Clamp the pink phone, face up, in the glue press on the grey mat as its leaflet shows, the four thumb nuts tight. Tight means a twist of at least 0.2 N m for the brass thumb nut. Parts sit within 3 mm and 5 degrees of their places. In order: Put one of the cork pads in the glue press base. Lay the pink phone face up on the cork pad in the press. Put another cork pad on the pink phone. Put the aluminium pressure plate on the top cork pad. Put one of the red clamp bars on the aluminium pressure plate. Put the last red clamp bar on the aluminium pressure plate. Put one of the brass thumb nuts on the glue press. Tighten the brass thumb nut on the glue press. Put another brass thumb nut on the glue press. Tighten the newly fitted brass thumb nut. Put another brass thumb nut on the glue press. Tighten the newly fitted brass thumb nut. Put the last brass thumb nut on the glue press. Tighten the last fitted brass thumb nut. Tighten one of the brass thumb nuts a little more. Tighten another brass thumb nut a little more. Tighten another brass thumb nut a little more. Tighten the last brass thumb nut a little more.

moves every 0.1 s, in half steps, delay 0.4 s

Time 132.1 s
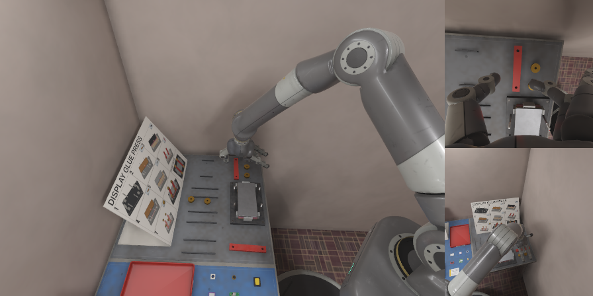C544 R526685419502597526600499498054t500451674i530625657m500528660r470625656e576543360

R501518498t500506499
Rt500494505m500498500r500499501
R500502500t500503501m500499500r500499500
hold
R500500500m500501500
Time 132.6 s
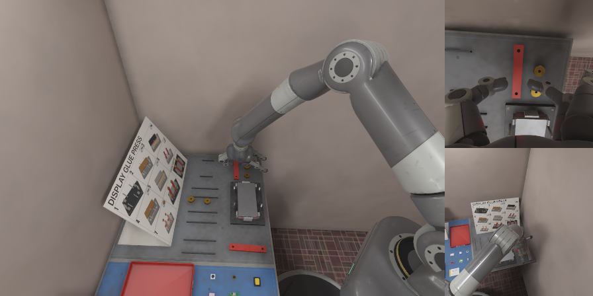C544 R525693420501597526600499498034t500468657i530625657m500526660r470625656e574549363

R500502500r500501499
R497514500499502502500r500501500
R497524500
R499526502
R500522500
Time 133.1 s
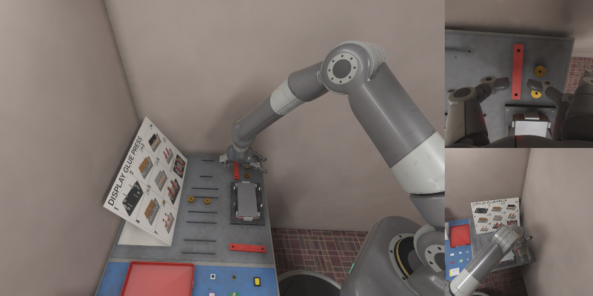C544 R526694420501597526600499498031t500471658i530625657m500525660r470624657e573549363

R500516500
R500512500
hold
hold
hold
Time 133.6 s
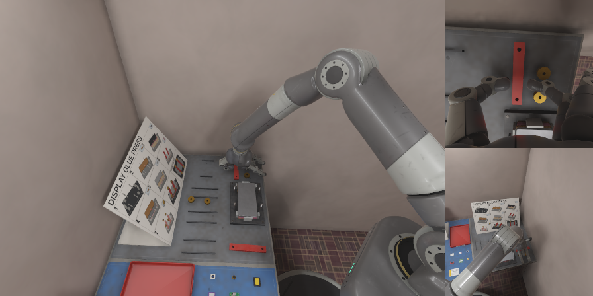C544 R525699420501597525600500497030t500472658i530625657m500526660r470625657e572554365

Rt500505500m500495500
hold
Rm500495500
Rt500503500m500495500
Rt500503500m500495500
Rt500503500m500495500
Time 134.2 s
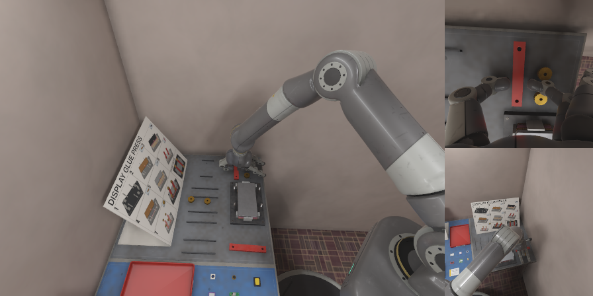C544 R525701420501597525600500497029t500473658i530625657m500525660r470625657e571555365

Rt500504500m500495500
Rt500501500m500495500
Rt500500499m500499499
R500502500t500502498i500498501m500496497r500498501
Rt500504497i500494505m500494496r500494505
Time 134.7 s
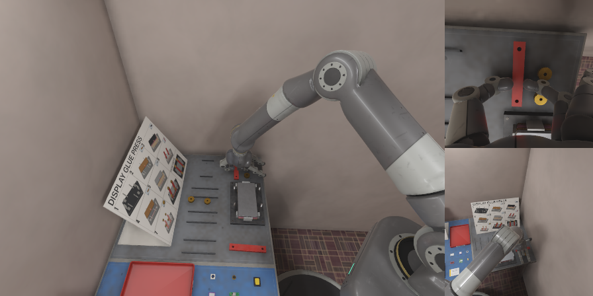C544 R525701420501597525600500497016t500478658i530625657m500517660r470625657e571555365

Rt500505497i500493506m500493496r500493506
Ri500492506m500492496r500492506
Ri500492506r500492506
Ri500492506r500492506
Ri500492505r500492506
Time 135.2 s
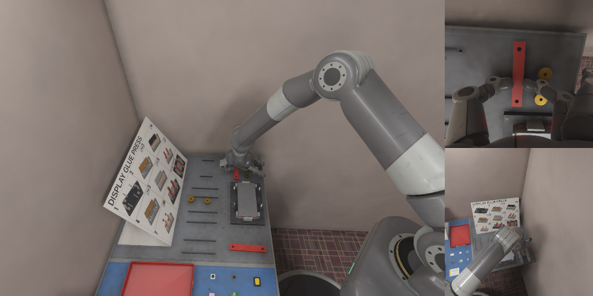C544 R525701420501597526600500497014t500478658i530621660m500516660r470621660e571555365

Ri500492505
R500486500i500492505r500492506
R500460500i500492505
R502432494500492503500i500492504r500492505
R505410484502478501500i500496502r500492505
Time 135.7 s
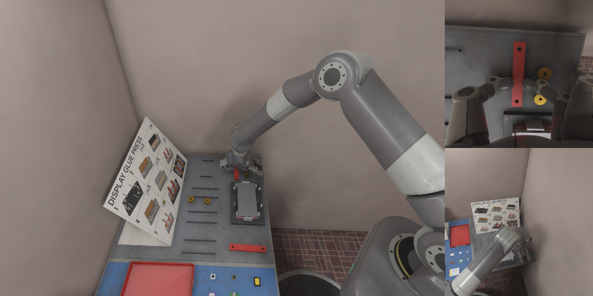C544 R525701420502597525600499497014t500478658i530609669m500516660r470618663e571555365

R512424471500462500500i500497501r500492505
R516460459500446500500i500497501r500492505
R517488455498438499500
R517496452497436500500
R517496452499436502500
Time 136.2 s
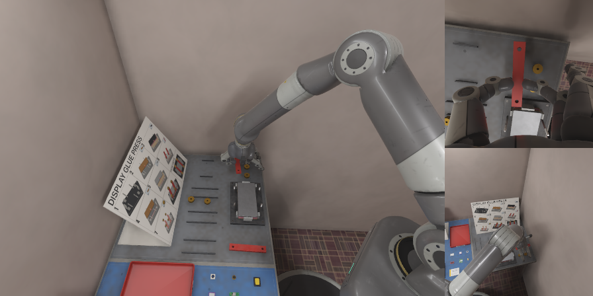C544 R526685417497596526600500509014t500478658i530599675m500516660r470606671e577544362

R518496453499434502500e564494512
R517496452498434499500e571504517
R517498452498436499500e580514524
R518498453499436502500e583522526
R517496455499438502500
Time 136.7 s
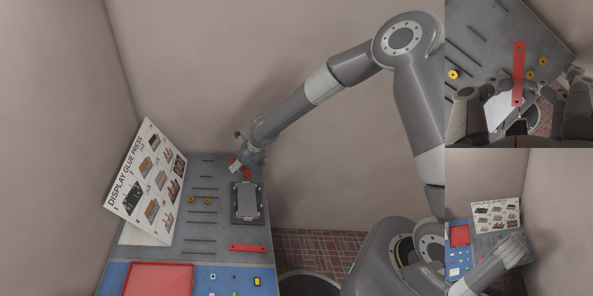C544 R530681404483596520577500564014t500478658i530596676m500516660r470599675e593536362

R515498458497444500500
R511502466497452500500
R508512476497466500500
R505522484497480500500
R502520491500490500500
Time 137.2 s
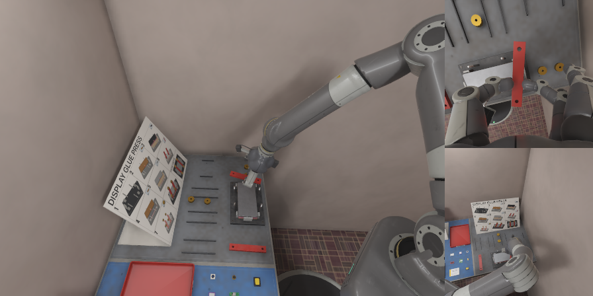C544 R534680391475597508526499597014t500478658i530595676m500516660r470599675e613539367

R501510498500498500500
hold
hold
hold
R500500500
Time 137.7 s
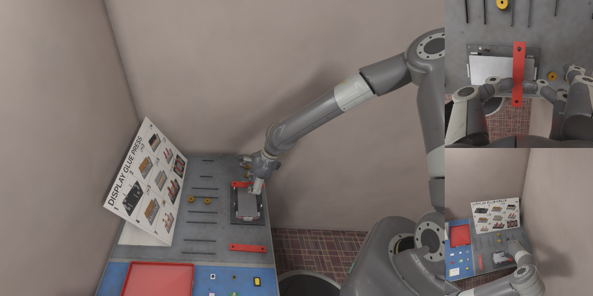C544 R536684386474597501502500600014t500478658i530595676m500516660r470599675e622546371

R500506500
R500510500
R500510500
R500508500
R500508500
R500510500
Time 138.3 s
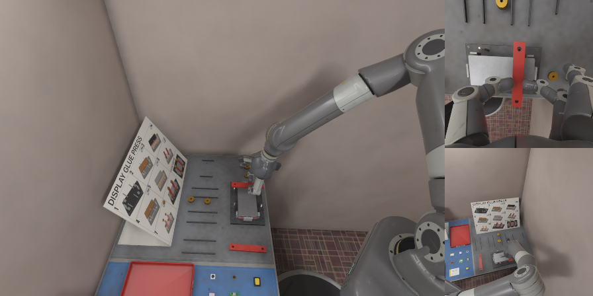C544 R536685386474597500503500600014t500478658i530595676m500516660r470599675e622547372

R500510500
R500510500
R500510500
R500510500
R500508500
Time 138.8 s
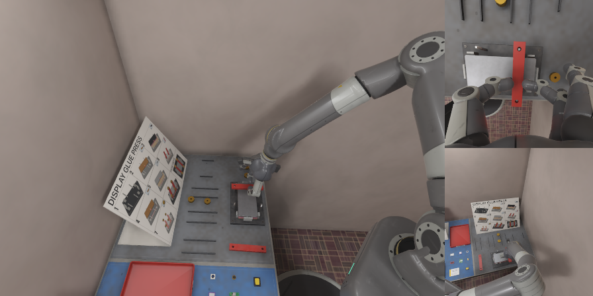C544 R536688386474597500503500600014t500478658i530595676m500516660r470599675e621549373

R500508500
R500510500
R500508500t500503499m500495498
Rt500499500m500499500
Rt500498500m500502500
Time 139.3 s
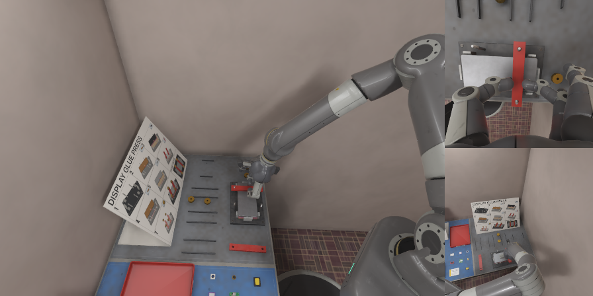C544 R536690386474597500503500600014t500478658i530596676m500516660r470599675e620550374

Rt500497500m500503500
Rt500496500i500502499m500506500r500502499
Ri500515492m500506500r500513492
Ri500517491m500505500r500518488
Ri500516490r500517488
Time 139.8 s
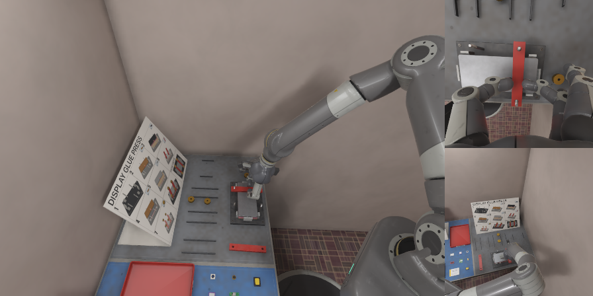C544 R536692386474597501503500600016t500477658i530595676m500516660r470599675e619551374

Ri500515489r500512491
Ri500512490r500509493
Ri500509493r500506495
Ri500505496
Rr500501499
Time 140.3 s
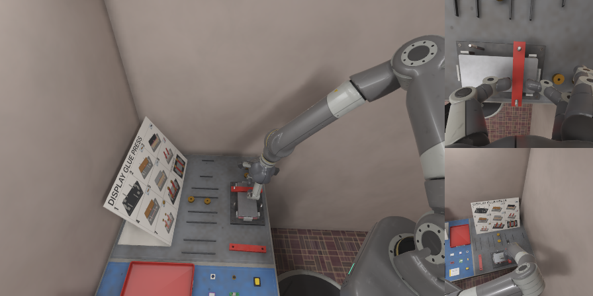C544 R536692386474597501503500600026t500474658i530613666m500523660r470616664e619551374

Rr500502498
hold
R500486500t500499500m500502500r500503497
R500460500
R501438498497506508500
R502430497490518523500t500499500
R506444499483530538500
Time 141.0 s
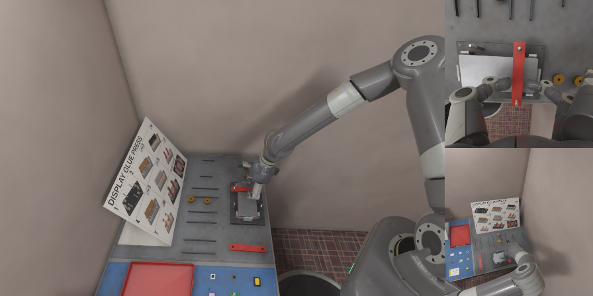C544 R536691386474597500503500600026t500474658i530625657m500523660r470622659e619551374

R507472500481538551500
R507490498479544560500
R506496495478546564500
R505496494480546565500
R503496492480546565500
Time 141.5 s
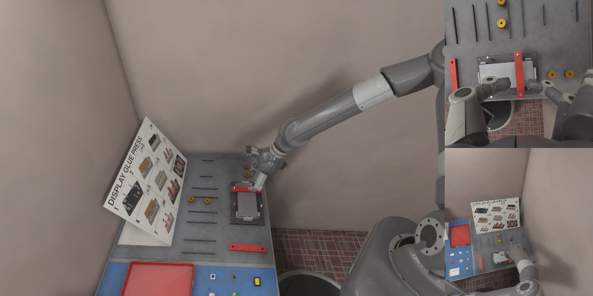C544 R536676386455589499519510598029t500473658i530625657m500525660r470622659e635547369

R502494491490530553500e577600489
R503490490511504531500e539558492
R499492489531482506500e510510497
R496494492544468486500e480466503
R498494496553462478500e461442505
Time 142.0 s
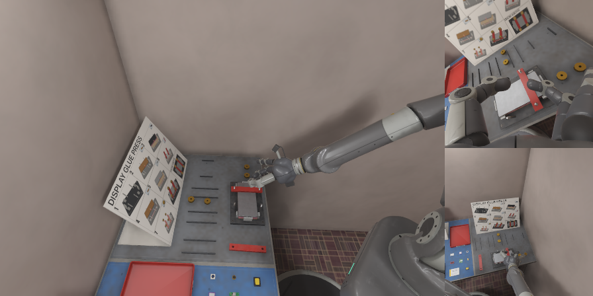C544 R537674385416552513541545580029t500473658i530625657m500525660r470622659e663567367

R499494494554460479500
R499494489536470495500
R499492484505490519500e534544496
R502492481488498531500e537558498
R499492479505480514500e494504505
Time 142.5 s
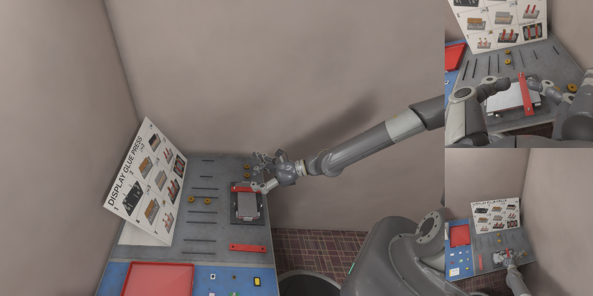C544 R537671383414551511519511598029t500473658i530625657m500525660r470622659e664566366

R496494479529462492500e446440511
R495494481542454482500e421412510
R495494481544452479500e418412502
R496496482543452480500e417420496
R496496482542452482500
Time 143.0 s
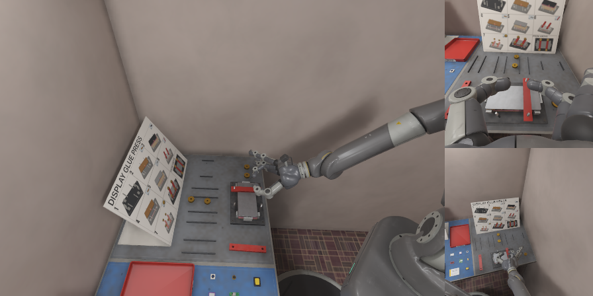C544 R536669378409541500500498600029t500473658i530624657m500525660r470622659e665569366

R495496481538454484500
R496498479535454484500
R494498478534454486500
R494500478533454487500
R494502475531454486500
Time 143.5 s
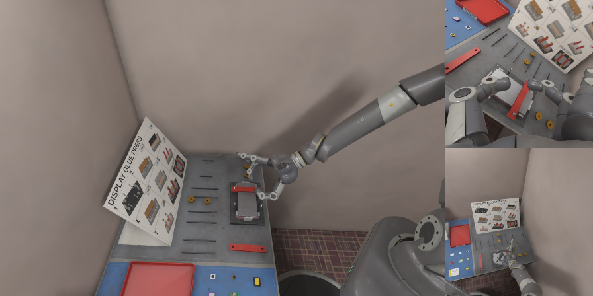C544 R536668372422560483454464581029t500473658i530624657m500525660r470622659e645547366

R494502475530454488500
R495502474529452489500
R496504472529450489500
R494506468526448490500
R492506464524446488500
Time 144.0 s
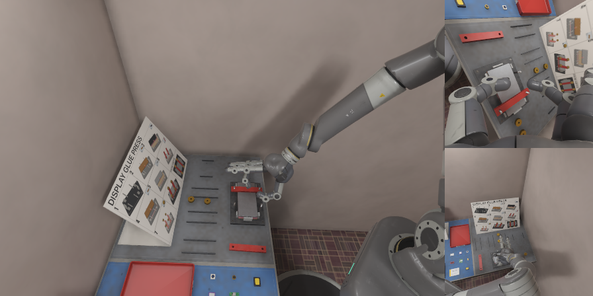C544 R535669366441576474421452538029t500473658i530624657m500525660r470622659e626534362

R494508462523444487500
R492510458521440486500
R490512454518436483500
R491514450516434479500
R490516447517434478500
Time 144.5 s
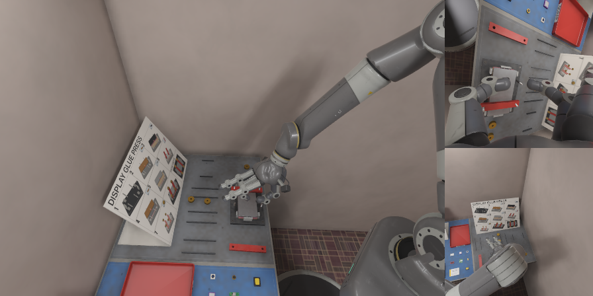C544 R534671357462588470412456483029t500473658i530624657m500525660r470622659e609527356

R492514445519434479500
R491516443519432479500
R491518440517432478500e405504434
R491524440516434479500
R493534444516440482500
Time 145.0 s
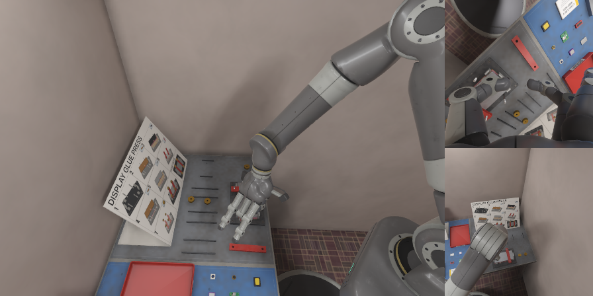C544 R532675344496596473435477427029t500473658i530624657m500525660r470622659e586524346

R496554459513458487500
R498568476506476492500
R500558490502490497500
R501540498
R501518498
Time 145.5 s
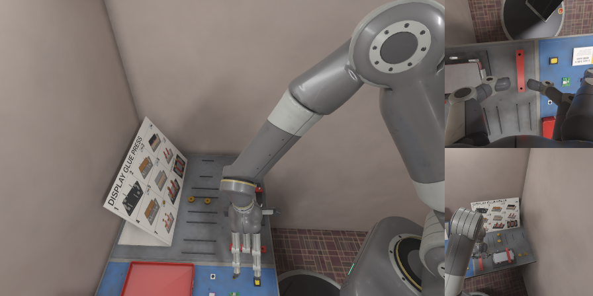C544 R531682329523597494487497401030t500473658i530624657m500525660r470622659e562526330

R501506498
hold
hold
R499512502
R499524502
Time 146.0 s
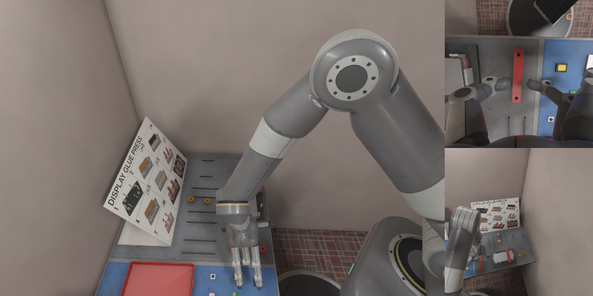C544 R530694327526597498494500400030t500473658i530624657m500525660r470622659e550535329

R498526499
R500522500
R500516500
R500512500
hold
hold
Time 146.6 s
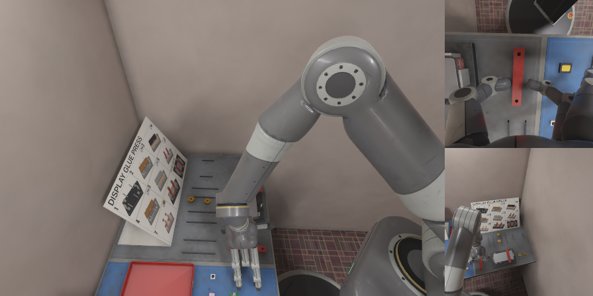C544 R530698328526597498494500400030t500473658i530624657m500525660r470622659e548538330

Rt500505500m500496500r500503497
Rm500495500
Rt500505500m500495500
Rt500504500m500495500r500503497
Rm500495500
Rt500498500m500495500
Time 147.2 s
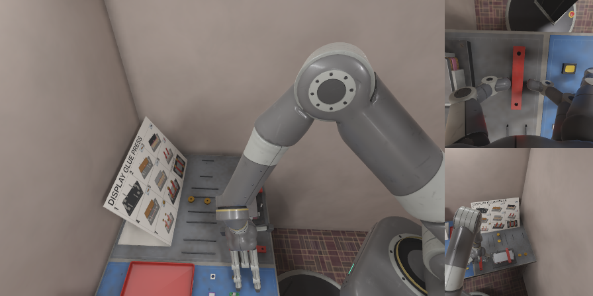C544 R530700328526597498494500400028t500473658i530624657m500525660r470622659e546541330

Rm500495500
Rm500495500
Rt500501499m500499499
Rt500504499i500498502m500497498r500502498
Rt500506498i500494505m500494497r500498501
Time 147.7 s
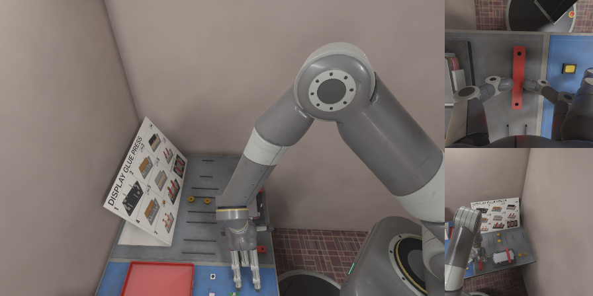C544 R530700328526597498494500400016t500478658i530624657m500517660r470621660e546540330

Rt500507498i500493506m500492496r500494505
Ri500493506r500493505
Ri500492506r500493505
Rt500506497i500492506r500492506
Ri500492506r500492506
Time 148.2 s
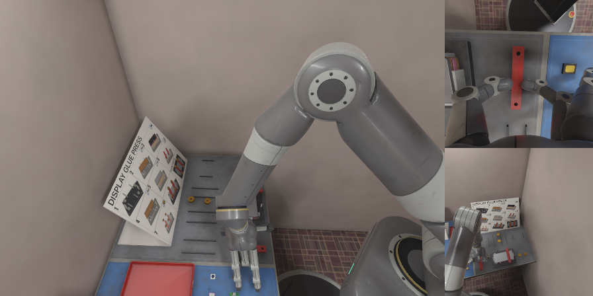C544 R530700328526597498494500400014t500477658i530623659m500515660r470619662e546540330

Ri500492505
R502498501
R502478501i500498501
R500452503i500496502
R501426516
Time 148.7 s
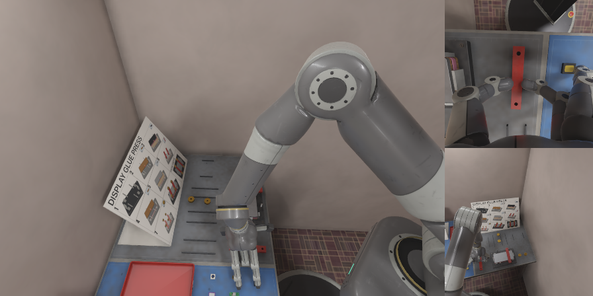C544 R530700327525597497494499400014t500477659i530611668m500515660r470616665e547540330

R503416535
R505436572501498498500i500496502
R506466600
R506484610500498497500i500496502
R507492606
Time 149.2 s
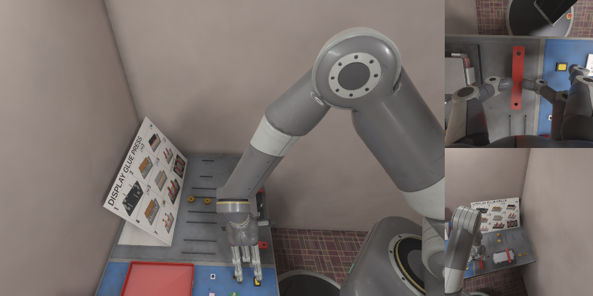C544 R530690329525597498494500400014t500477659i530603673m500515660r470609670e553533329

R507498589500498500500i500497501
R506504570
R503512545502498501500i500498501
R501518521i500498501
R501514506
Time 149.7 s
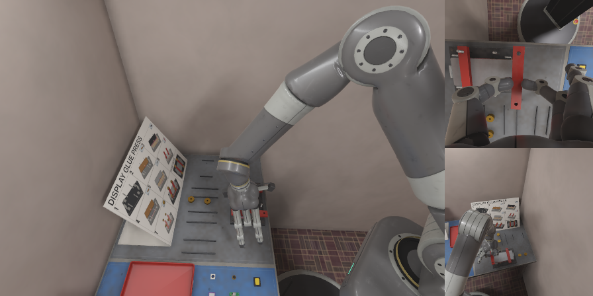C544 R532680354526597498496500400014t500477659i530599675m500515660r470609670e563530338

hold
hold
hold
R500502500
R500506500501500498500
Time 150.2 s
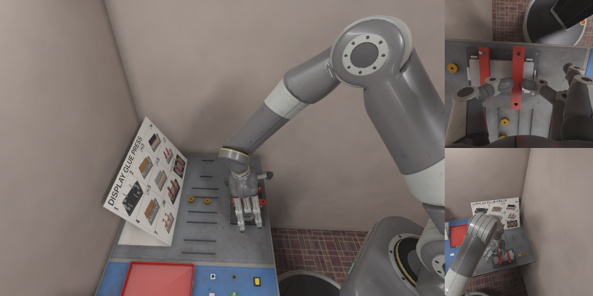C544 R533683365526597499497499400014t500477659i530595676m500515660r470609670e564534343

R500508497
R500510497
R500510500
R500510500
R500510500
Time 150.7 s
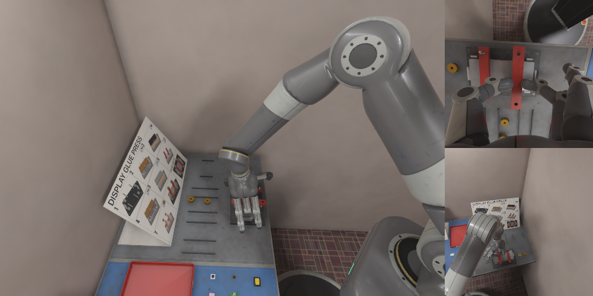C544 R533684365526597499497500400014t500477659i530595676m500515660r470609670e563534343

R500510500502498501500
R500508500
R501508498500500500500
R500510500
R500510500
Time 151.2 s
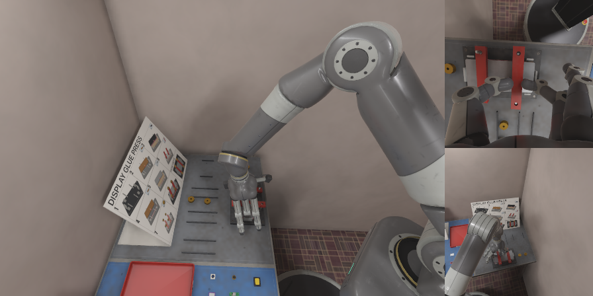C544 R533687365526596499497500400014t500477659i530595676m500515660r470609670e562536344

R500510500
R500510500
R500508500t500503498m500496498
Rt500499500m500499500
Rt500498500m500502500
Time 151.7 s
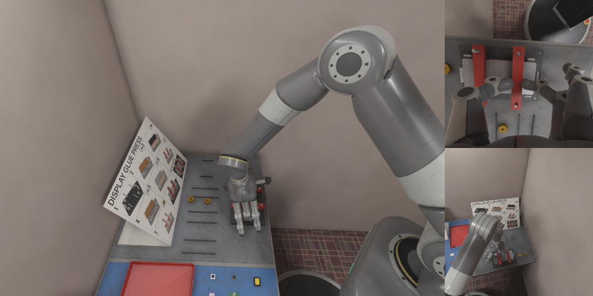C544 R533690365526597500498501400014t500477659i530595676m500515660r470609670e560538344

Rt500497500m500503500
Rt500495500i500505497m500508500r500503498
Rt500497500i500517491m500508500r500508494
Ri500519489r500511492
Rt500500499i500518488r500510492
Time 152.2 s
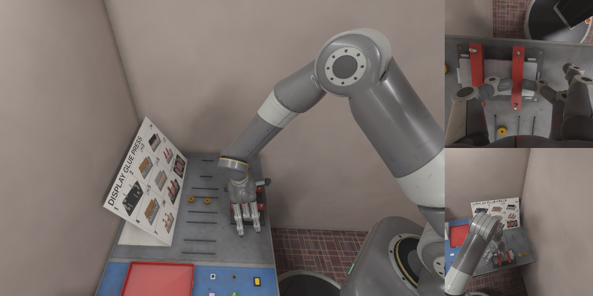C544 R533691365526597500498501400015t500477659i530595676m500515660r470609670e560539345

Ri500513491r500509493
Rt500501500i500511492r500507494
Ri500507494
hold
Ri500501499
